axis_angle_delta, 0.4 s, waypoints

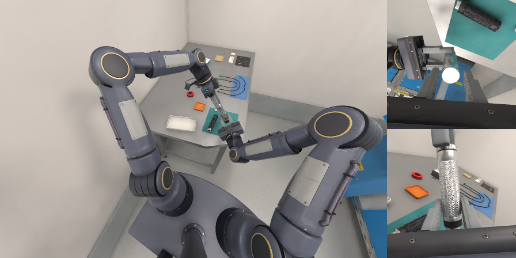R 498 82 137, 82 57 -9, 54 -69 48, 29. L 502 139 214, 1 -57 -82, 92 31 -21, 40. Camera 36 33 677, 49 25 -83, 46 -89 0

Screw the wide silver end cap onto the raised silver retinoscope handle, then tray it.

right position: 0.0 0.0 0.0; rotation: 0.89 -0.44 0.06 0.1; gripper: 1.8
left position: 0.0 0.0 0.0; rotation: 0.00 0.57 0.82 51.6
